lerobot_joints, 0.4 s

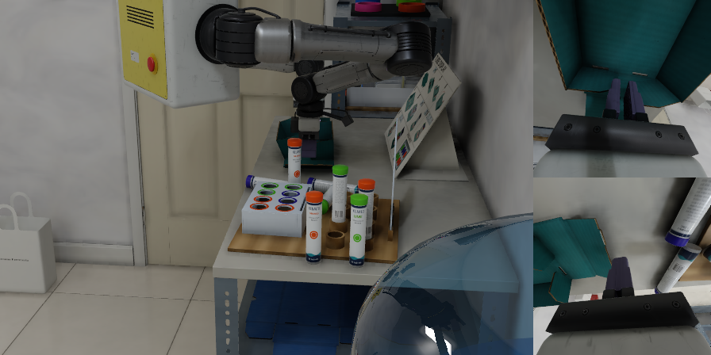R joints 87 26 -120 128 67 -67 143, 327 -83 932, 0 0 -100, -58 -81 0, 0. L joints 60 39 -76 95 67 -86 -72, 529 207 920, 1 0 -100, -81 58 -1, 10. Torso joints 416. Base. Camera -743 -1606 1528, 49 80 -34, 85 -53 0
{"right_j1.pos": 87.1, "right_j2.pos": 26.2, "right_j3.pos": -120.2, "right_j4.pos": 128.0, "right_j5.pos": 67.3, "right_j6.pos": -67.3, "right_j7.pos": 142.7, "right_grip.pos": 0, "left_j1.pos": 60.1, "left_j2.pos": 39.5, "left_j3.pos": -76.2, "left_j4.pos": 94.8, "left_j5.pos": 66.7, "left_j6.pos": -85.7, "left_j7.pos": -72.2, "left_grip.pos": 11, "t1.pos": 416.4, "forward.pos": 0.0, "left.pos": 0.0, "turn_left.pos": 0.0}

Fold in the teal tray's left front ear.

{"right_j1.pos": 87.2, "right_j2.pos": 26.2, "right_j3.pos": -120.2, "right_j4.pos": 128.0, "right_j5.pos": 67.4, "right_j6.pos": -67.3, "right_j7.pos": 142.6, "right_grip.pos": 0, "left_j1.pos": 61.8, "left_j2.pos": 39.9, "left_j3.pos": -75.3, "left_j4.pos": 96.3, "left_j5.pos": 68.5, "left_j6.pos": -88.3, "left_j7.pos": -71.6, "left_grip.pos": 13, "t1.pos": 416.2, "forward.pos": 0.0, "left.pos": 0.0, "turn_left.pos": 0.0}
